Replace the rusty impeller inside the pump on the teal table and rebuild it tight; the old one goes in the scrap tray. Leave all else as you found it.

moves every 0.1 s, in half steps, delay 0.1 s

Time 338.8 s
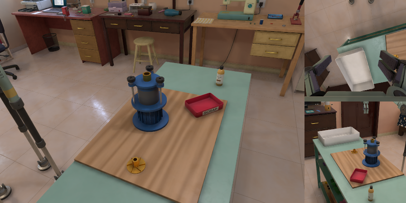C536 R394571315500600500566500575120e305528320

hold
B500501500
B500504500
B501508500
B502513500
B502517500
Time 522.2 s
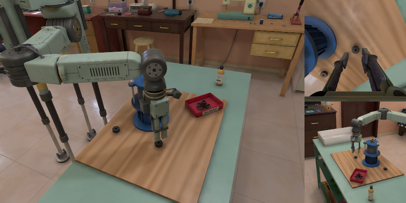C536 R498627377500600500539500408037e408562381

hold
hold
hold
R500518500
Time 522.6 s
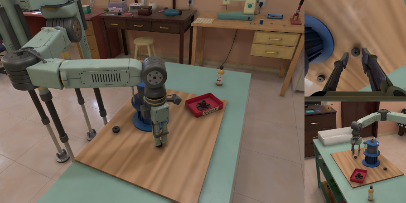C536 R498629377500600500540500408037e408563381

R500538500e504524501
R500542500e504526501
R500528502500500500463e504516501
R500514502e502508500
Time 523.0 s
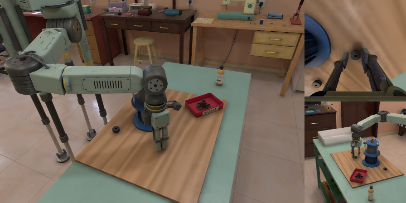C536 R498636377500600500539500408036e408567381

Re502502500
hold
hold
R500500500
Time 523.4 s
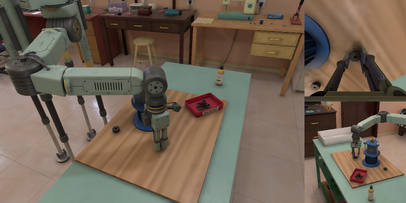C536 R498637377500600500539500408027e408567381

hold
hold
R500496500
R500480500500494500500
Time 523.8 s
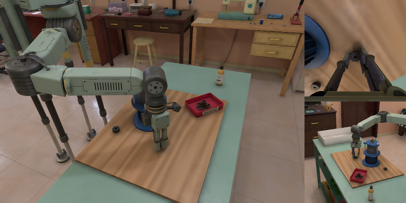C536 R498637377500600500539500408027e408567381

R500458500500482500500
R500428498500454500500
R500402498500424500500
R500390500500402500500
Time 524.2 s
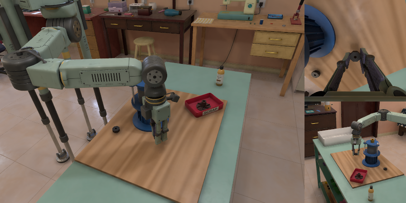C536 R499623377501600500567500425027e408560381

R500396502500396502500
R500398502500390502500e508460503
R501404504500390500500
R502406511502390500500
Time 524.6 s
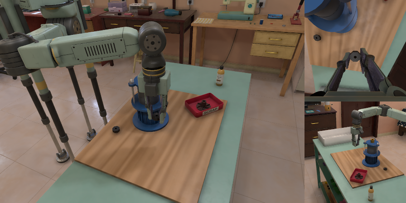C536 R498603377500600500599500484027e408552381

R503410517500390502500e513450508
R505412529500390502500e512440512
R507416542500390500500e512448512
R510442562500396500500e514464511
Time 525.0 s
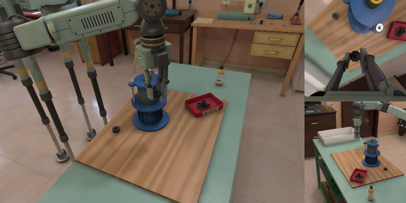C536 R499583383500600500575500566027e411540384

R513470581500402500500e516466511
R516492590500414500500e521480508
R514504585502428500500
R509520558502454500500
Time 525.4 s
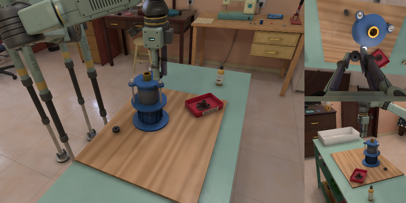C536 R502579401500600500521500598027e415536385

R504528525502478500500
R501522506
R500508502500498500500
R500500500
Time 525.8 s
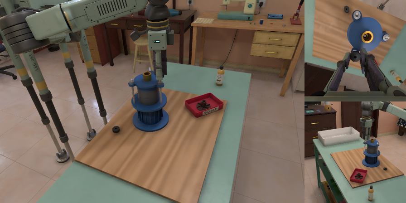C536 R503583404500600500511500599027e416539384

hold
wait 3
R500502498
hold
hold
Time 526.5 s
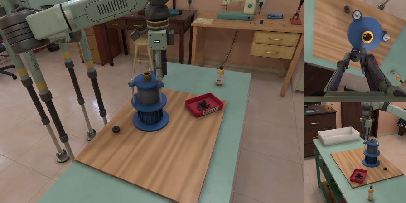C536 R503583404500600500511500599027e416539384

hold
R500506502
R500514502
R500518500
R498516500
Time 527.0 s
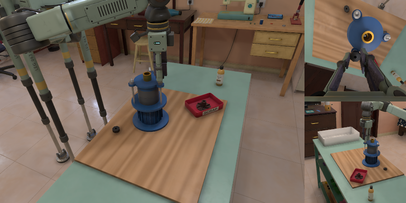C536 R503585404500600500512500599027e416540384

R498510500
R500504500
hold
hold
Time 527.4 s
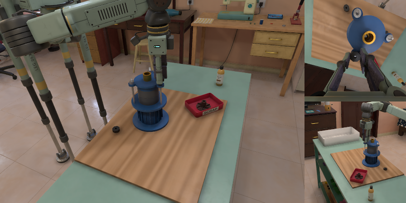C536 R503587404500600500512500599027e416540384

R500502500500546500500
R500502500500592500500
R500502500500616500500
R500502500500614500500
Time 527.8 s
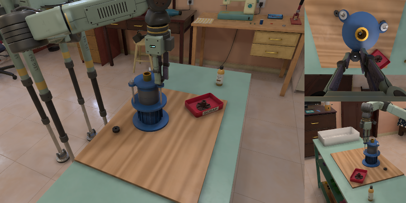C536 R503587404500600500560500580027e415537385

R500502500500616500500
R500502502500616500500
R500502502500618500500
R500502502500614500500e500492502
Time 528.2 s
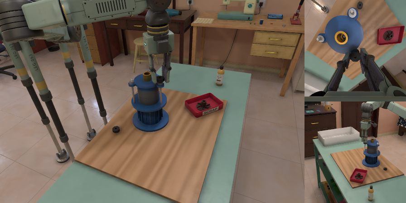C536 R503587404500600500600500510027e414531387

R500502502500616500500
R502502502500614500500e500500500
R502502500500614500500e500502500
R502502500500614500500e500502500
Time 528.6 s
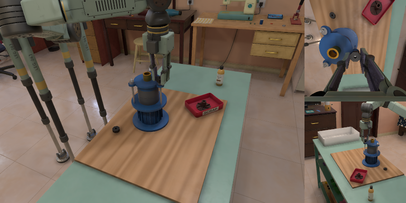C536 R503587404500600500574500433027e414530387

R502502500500616500500e500506498
R502502500500616500500
R502502500500616500500e500504498
R502502500500614500500e500506498
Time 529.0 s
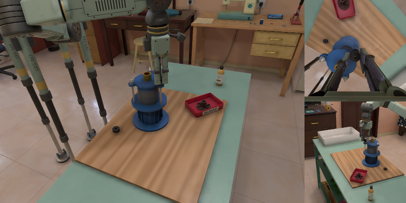C536 R503587404500600500511500401027e414530387

R502502500500616500500e500500500
R502502500500614500500e500506498
R502502500500614500500
R502502500500616500500e503510496
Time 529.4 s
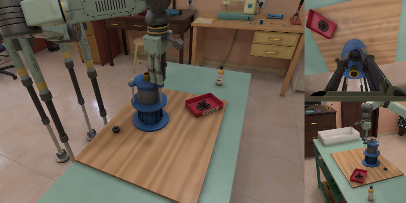C536 R503587404500600500433500425027e414530387

R502502500500616500500e502506498
R502502500500618500500e500494502
R500502500500616500500e502500500
R500502500500614500500
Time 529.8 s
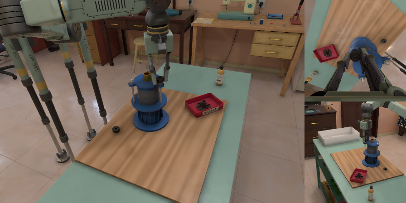C536 R503587404500600500401500510027e414530387

R500502500500614500500e501490504
R500502500500610500500e502504498
R500502500500570500500
R500502500500528500500
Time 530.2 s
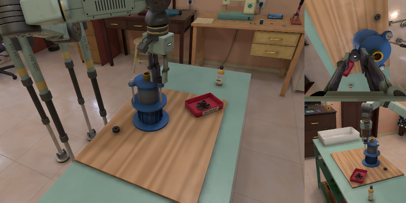C536 R503587404501600500431500572027e414530387

hold
hold
R500502500500498500510
hold
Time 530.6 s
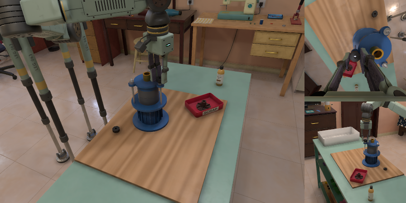C536 R503587404501600500433500574027e414530387

hold
R500500500500500500500
R500500500500492500500
R500500500500454500500
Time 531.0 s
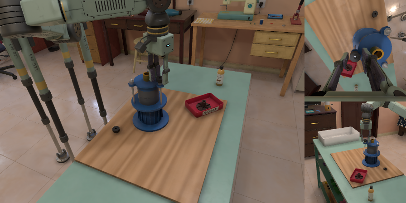C536 R503587404500600500432500573037e414530387

R500498500500410500500e506530491
R500500500500388500500
R500500500500382500500
R500500500498386500500
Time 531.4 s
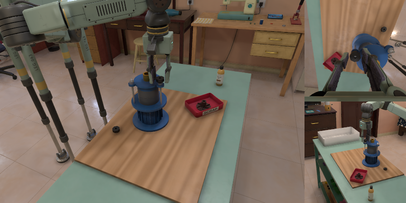C536 R503587404500600500400500508037e415536385

R500500500500382500500
R500500500500382500500
R500500500500382500500
R500500500498382500500e502500500
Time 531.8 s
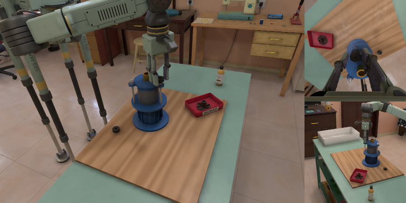C536 R503587404501600500427501431037e416542384

R500500500500382500500
R500500500500382500500e502506498
R500500500500382500500e500492502
R500500500500384500500
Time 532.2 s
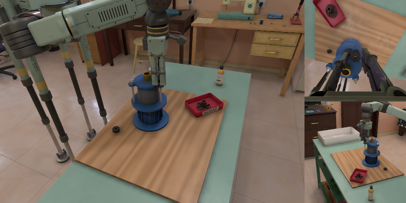C536 R503587404500600500503500400037e416541384

R500500500500382500500
R500500500500384500500e500492502
R500500500500384500500
R498498500500382500500
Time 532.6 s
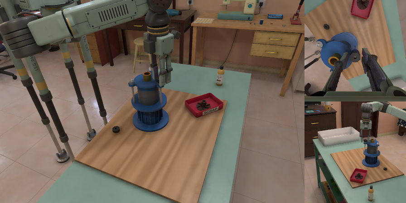C536 R503587404500600500577500436037e416541384

R500502500500382500500e500498500
R500500500500384500500e497484504
R500498500500382500500
R500500498500384500500e502508498
